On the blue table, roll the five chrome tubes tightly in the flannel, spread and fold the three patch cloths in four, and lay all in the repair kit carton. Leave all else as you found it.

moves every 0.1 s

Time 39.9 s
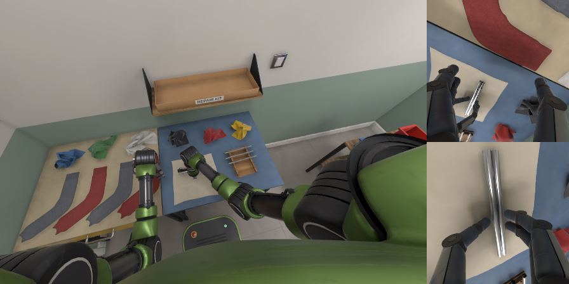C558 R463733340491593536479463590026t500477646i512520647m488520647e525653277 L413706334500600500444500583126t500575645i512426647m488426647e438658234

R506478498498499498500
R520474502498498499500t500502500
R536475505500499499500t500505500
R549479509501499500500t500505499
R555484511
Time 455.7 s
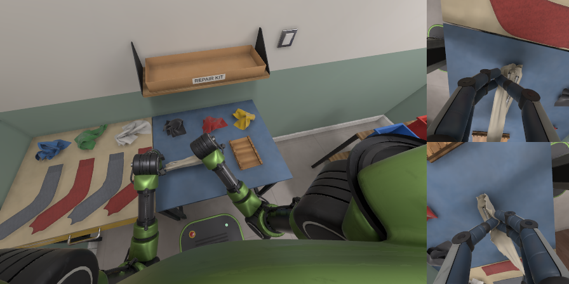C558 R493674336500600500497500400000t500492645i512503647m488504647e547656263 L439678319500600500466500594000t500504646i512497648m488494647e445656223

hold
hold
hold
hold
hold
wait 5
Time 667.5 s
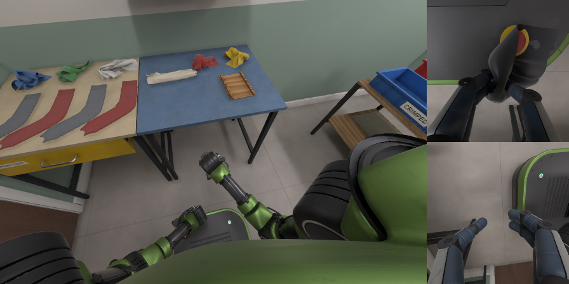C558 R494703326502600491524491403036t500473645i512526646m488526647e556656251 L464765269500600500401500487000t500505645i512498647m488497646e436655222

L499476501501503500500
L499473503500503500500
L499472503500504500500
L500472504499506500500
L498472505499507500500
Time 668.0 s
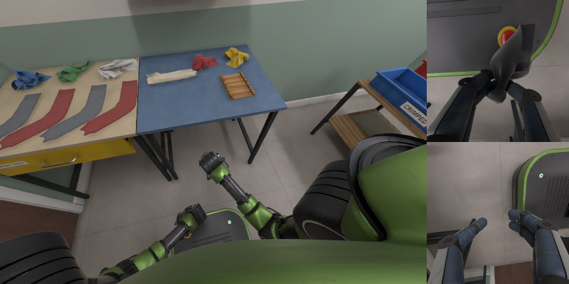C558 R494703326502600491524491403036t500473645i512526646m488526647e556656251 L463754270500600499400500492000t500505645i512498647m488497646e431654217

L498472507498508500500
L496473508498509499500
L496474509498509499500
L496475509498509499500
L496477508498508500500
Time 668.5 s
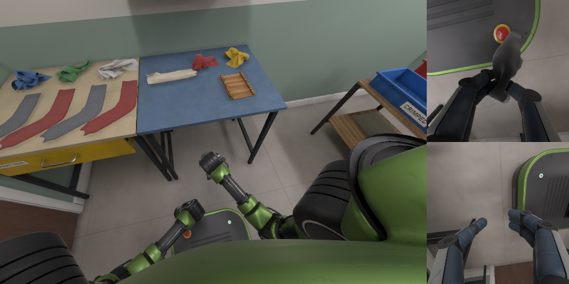C558 R494703326502600491524491403036t500473645i512526646m488526647e556656251 L462742273501600496400502505000t500505645i512498647m488497646e429653212

L496481507499506500500
L497486506499505500500
hold
hold
hold
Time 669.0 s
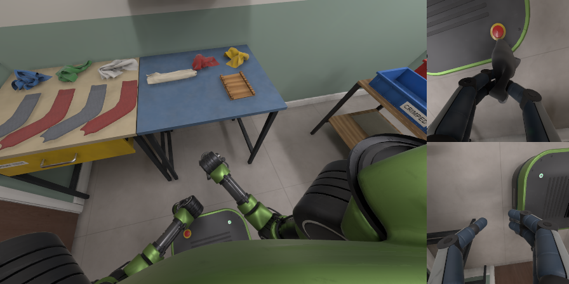C558 R494703326502600491524491403036t500473645i512526646m488526647e556656251 L461737276501600494401502512000t500505645i512498647m488497646e429653211

hold
hold
hold
hold
hold
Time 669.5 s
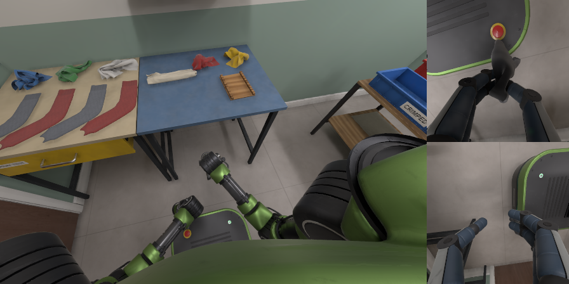C558 R494703326502600491524491403036t500473645i512526646m488526647e556656251 L461737276501600495401502512000t500505645i512498647m488497646e429653211

hold
hold
hold
hold
hold
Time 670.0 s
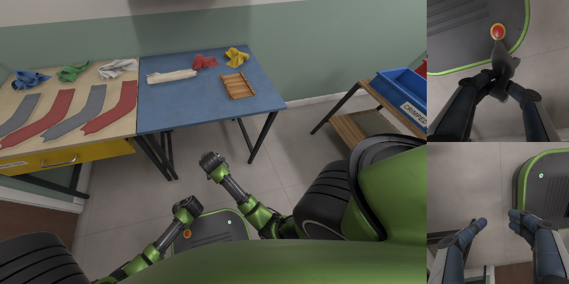C558 R494703326502600491524491403036t500473645i512526646m488526647e556656251 L461737276501600495401502512000t500505645i512498647m488497646e429653211

hold
hold
hold
L500498500
L498494504501502500500
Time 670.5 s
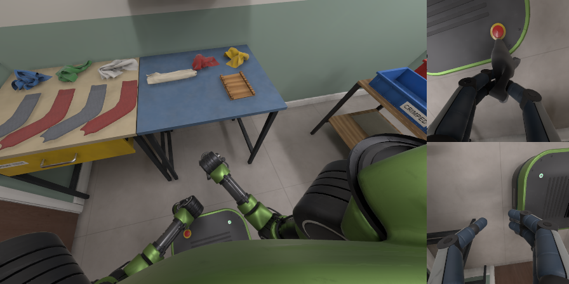C558 R494703326502600491524491403036t500473645i512526646m488526647e556656251 L461737276501600495401502512000t500505645i512498647m488497646e429653211

L496488508501504500500
L493480515501508500500
L491473520501511500500
L490467524502513500500
L489463526502514501500
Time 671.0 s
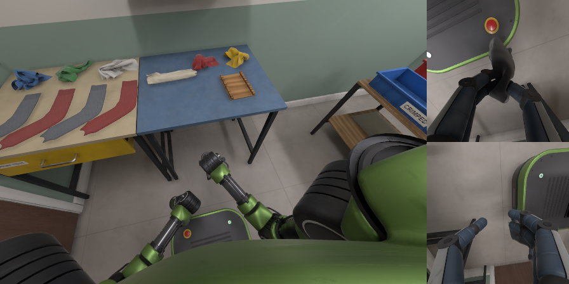C558 R494703326502600491524491403036t500473645i512526646m488526647e556656251 L458729281501600495402502522000t500504645i512498647m488497646e430653209

L489461526502515501500
L489460526502515501500
L490459526502515500500
L491458525502515500500
L492457524502516500500
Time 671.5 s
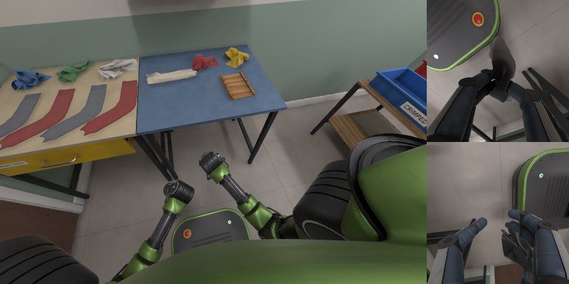C558 R494703326502600491524491403036t500473645i512526646m488526647e556656251 L453712293501600498410502543000t500504645i512498647m488497646e434653208

L493457523502516501500
L494457523503515501500
L495456522503514501500
L495456521503513502500
L496455520503513502500
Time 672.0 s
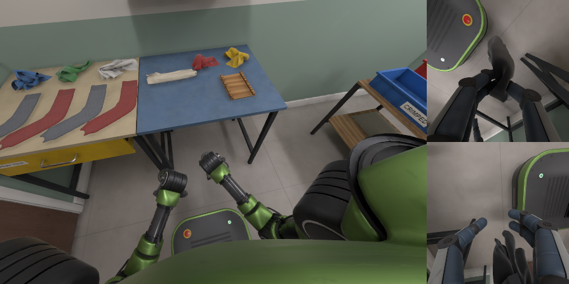C558 R494703326502600491524491403036t500473645i512526646m488526647e556656251 L450691304500600502423499564000t500504645i512498647m488497646e438654212

L497455519504512502500
L497454518504512502500
L498454518504512502500
L498454517504512502500
L499454517504512502500
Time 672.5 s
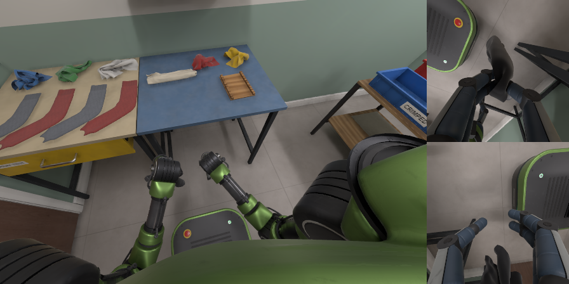C558 R494703326502600491524491403036t500473645i512526646m488526647e556656251 L449671313498600508437493577000t500504645i512498647m488497646e441656221

L499454515503512502500
L501455515503511502500
L501458513503510501500
L501466510503509501500
L501475506502507501500
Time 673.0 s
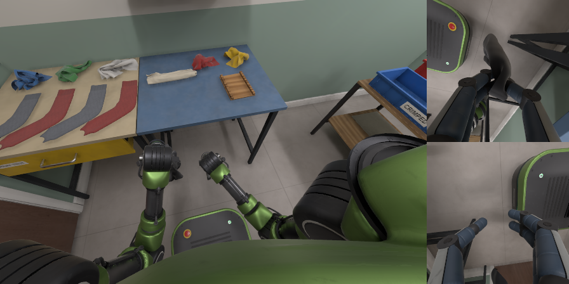C558 R494703326502600491524491403036t500473645i512526646m488526647e556656251 L449653319497599512450488586000t500503644i512497648m488497646e444656234

L501485503
hold
L500498500
hold
hold
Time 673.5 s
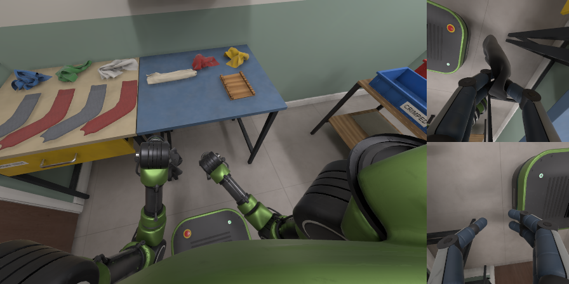C558 R494703325502600491524491403036t500473645i512526646m488526647e556656251 L449649320496599513453486587000t500503644i512497648m488497646e445656237

hold
hold
hold
hold
R500499500 L500498499
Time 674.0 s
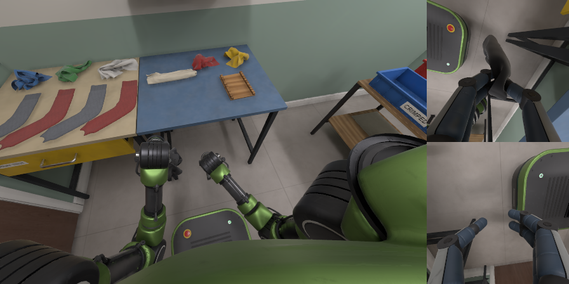C558 R494703325502600491524491403036t500473645i512526646m488526647e556656251 L449649320496599513453487587000t500503644i512497648m488497646e445656237

R500496500e500496500 L500495499e500496500
R500491500e500492500 L500491499e500491500
R500485499e500486500 L501486499e500486500
R500481499e500481500 L501482499e500482500
R500477499e500478500 L500477499e500478500
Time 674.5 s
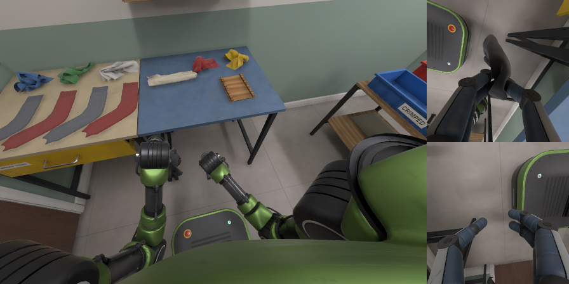C558 R495702327502600491524491403036t500473645i512526646m488526647e557656252 L450649321497599513453487587000t500503644i512497648m488497646e446656238

R500473499e500475500 L500472500e500475502
R500469500e499474501 L500468500e501474505
R500469500e499474501 L500469499e501474504
R500471500e499475501 L500471499e501474503
R500473499e500475500 L500473499e500475501
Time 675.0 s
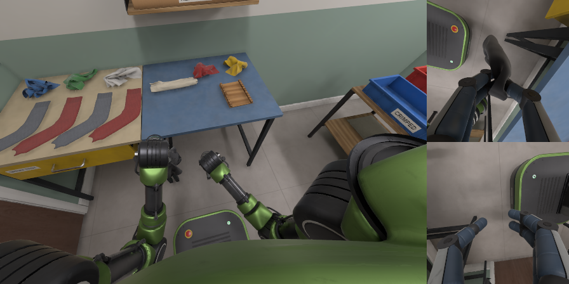C558 R495702327502600491525491404036t500473645i512526646m488526647e557656253 L450649321496599513453486587000t500503644i512497648m488497646e447656239

R500474499e500475500 L500473499e500475501
R500475499e500475500 L500475499e500475499
R501475499e500475500 L501475499e500475500
R501475500e500475500 L501476499e500475499
R500476500e500475500 L500476499e500475499
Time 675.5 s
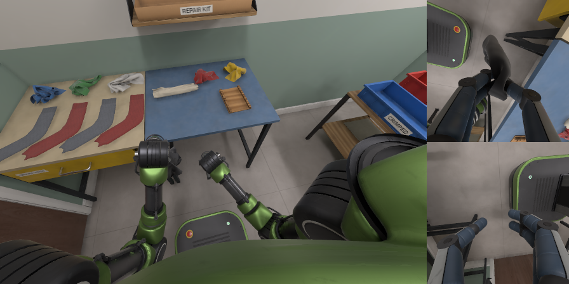C558 R495702327502600491524491403036t500473645i512526646m488526647e556655253 L449648322497599513453487587000t500503644i512497648m488497646e446655240

R500475500e500475500 L500474499e500475500
R500475499e500475500 L500474499e500475500
R500474499e500475500 L500474500e500475500
R500473499e500475500 L500474500e500475501
R500474499e500475500 L500474499e500475501
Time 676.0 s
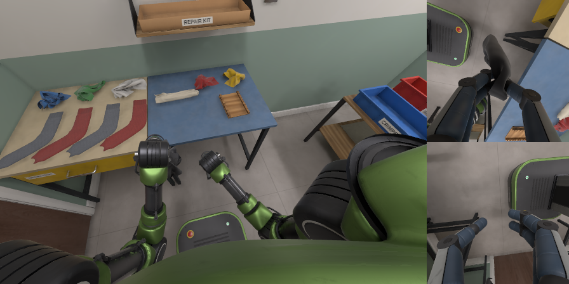C558 R495700327502600491523491403036t500473645i512526646m488526647e556655252 L450647322497599513454486588000t500503644i512497648m488497646e446655240

R500475499e500475500 L500474499e500475500
R500476499e500475500 L500475499e500475499
R500474499e500475500 L501474499e500475500
R500474500e500475500 L501475499e500475500
R500475500e500475500 L501475499e500475499
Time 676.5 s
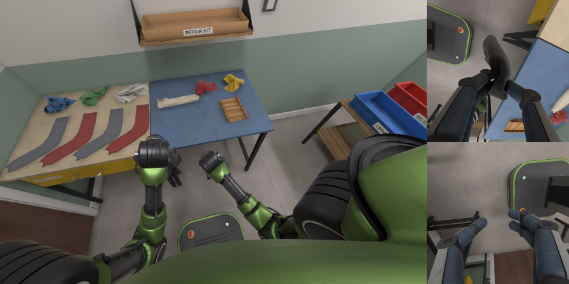C558 R491699327502600491524491403036t500473645i512526646m488526647e553653253 L446646322497599513454487588000t500503644i512497648m488497646e443653241

R500475500e500475500 L500475499e500475499
R500474499e500475500 L500474499e500475500
R500474499e500475500 L500474499e500475500
R501474499e500475500 L500474499e500475500
R501476499e500475500 L500475499e500475499
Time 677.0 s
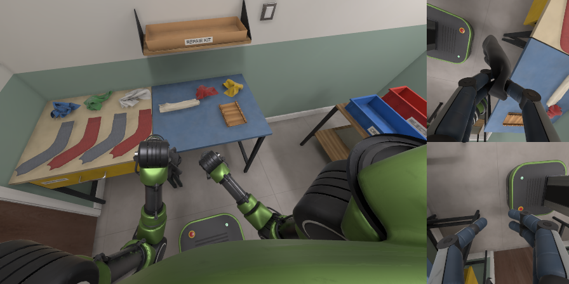C558 R496701326502600491524491403036t500473645i512526646m488526647e558656252 L451647321497599513454486588000t500503644i512497648m488497646e447656240

R500475499e500475500 L500475499e500475499
R500474499e500475500 L500474499e500475500
R500474499e500475500 L500474499e500475500
R500474499e500475500 L500474499e500475500
R500475499e500475500 L500475499e500475499
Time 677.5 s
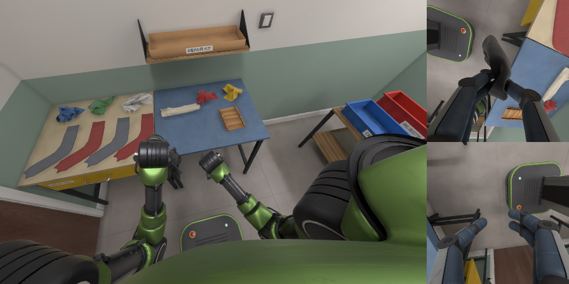C558 R493700326502600491523491403036t500473645i512526646m488526647e554655251 L448646321497599513454486588000t500503644i512497648m488497646e444655239

R500477499e500475500 L501477499e499475497
R500481500e500475500 L501481499e499475494
R501486500e500480500 L501486499e499481495
R501491499e500488500 L500491499e499488497
hold
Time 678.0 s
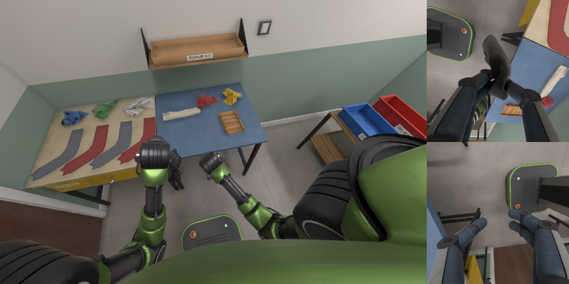C558 R494701329502600491523491403036t500473645i512526646m488526647e555654254 L449647324497599513454486588000t500503644i512497648m488497646e444654241

hold
hold
hold
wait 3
B503500500
B509500500
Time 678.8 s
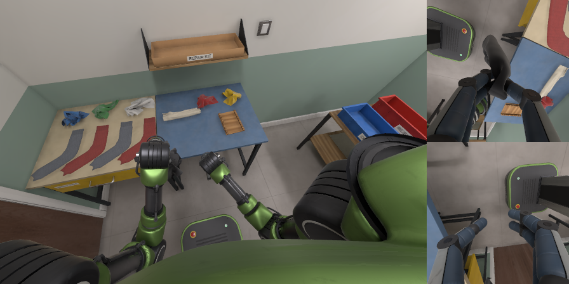C558 R494701330502600491523491403036t500473645i512526646m488526647e555654255 L448647325497599514454486588000t500503644i512497648m488497646e444654241

B519500500
B529500500
B538500500
B545500500
B551500499
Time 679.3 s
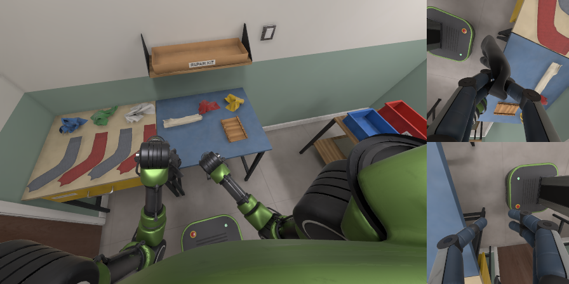C559 R490703329502600491523491403036t500473645i512526646m488526647e552656251 L445650324497599514454486588000t500503644i512497648m488497646e441656238

B556500499
R500499500 B559500500
B560500500
B559500500
B557500500
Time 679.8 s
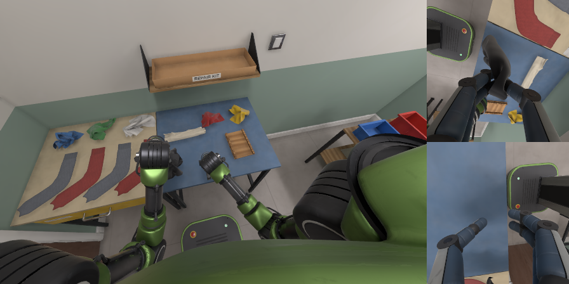C559 R495704327502600491524491403036t500473645i512526646m488526647e558657249 L450650322497599513454487588000t500503644i512497648m488497646e447657235

B553500500
B548500499
B541500499
B533500500
B523500500
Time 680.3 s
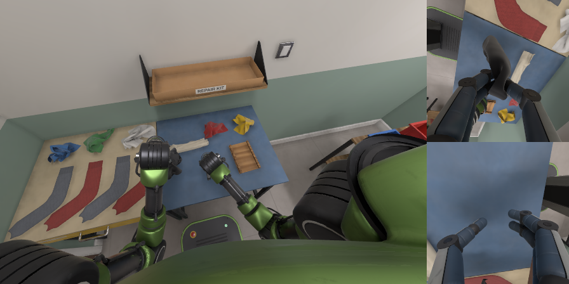C559 R490705328502600491522491403036t500473645i512526646m488526647e551658250 L444651323497599513455487588000t500503644i512497648m488497646e440658238

B513500500
hold
hold
hold
hold
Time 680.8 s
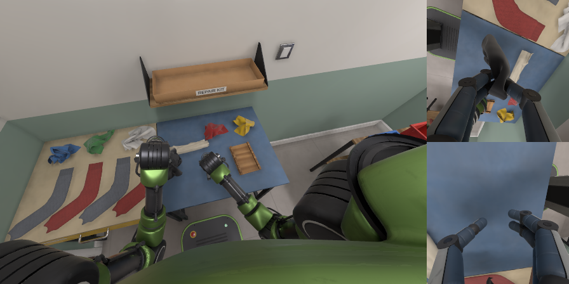C558 R490704327502600491522491403036t500473645i512526646m488526647e550658252 L445651323497599514455486588000t500503644i512497648m488497646e439658240

hold
hold
hold
hold
hold
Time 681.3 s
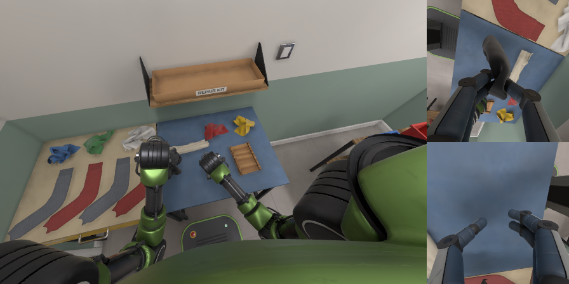C559 R492704327502600491523491403036t500473645i512526646m488526647e554657251 L447651322497599513454487588000t500503644i512497648m488497646e443657238

hold
hold
hold
hold
hold
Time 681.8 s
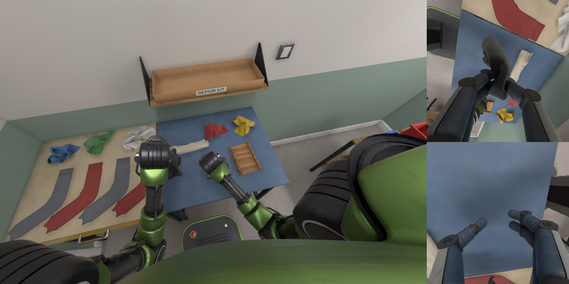C559 R492704327502600491523491403036t500473645i512526646m488526647e554657252 L447651322497599513454487588000t500503644i512497648m488497646e443657238

hold
hold
hold
hold
hold
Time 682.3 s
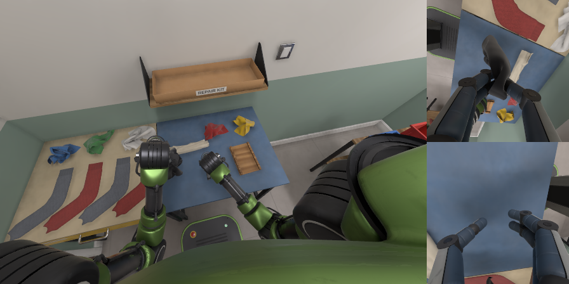C559 R492704327502600491523491403036t500473645i512526646m488526647e554657252 L447651322497599513454487588000t500503644i512497648m488497646e443657239

hold
hold
hold
hold
hold
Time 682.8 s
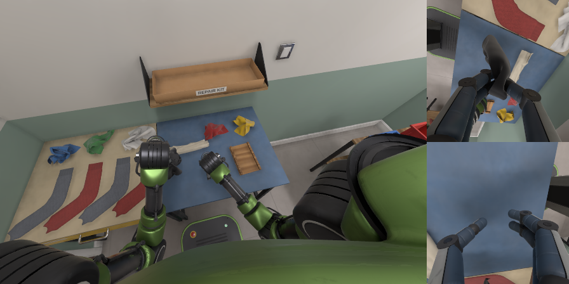C559 R492704327502600491523491403036t500473645i512526646m488526647e554657252 L447651322497599513454487588000t500503644i512497648m488497646e443657239

hold
hold
hold
hold
hold
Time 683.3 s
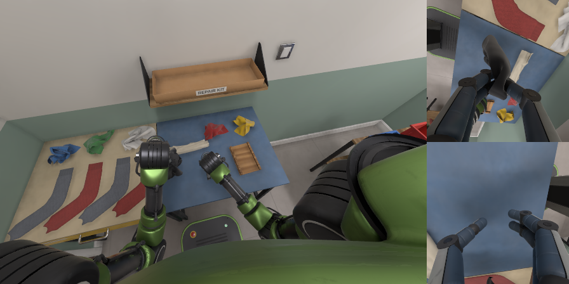C559 R492704327502600491523491403036t500473645i512526646m488526647e554657252 L447651322497599513454487588000t500503644i512497648m488497646e443657239

hold
hold
hold
R498499499500500502500
R495497500500500505500
